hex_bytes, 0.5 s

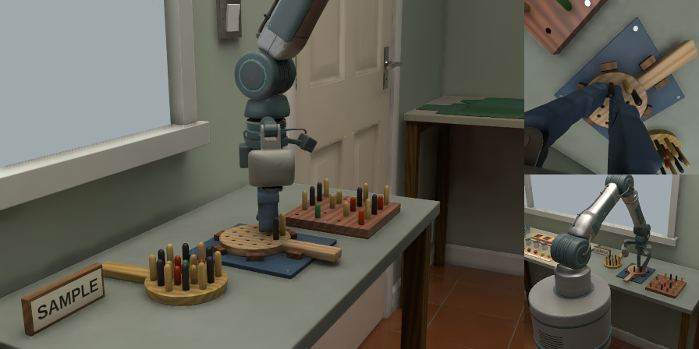R 4 340 1011, 0 100 0, 6 0 -100, 9. Base. Camera 1200, 0 25 97, 100 2 0

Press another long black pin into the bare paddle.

7F27FF7D97F8814805BD1800800800
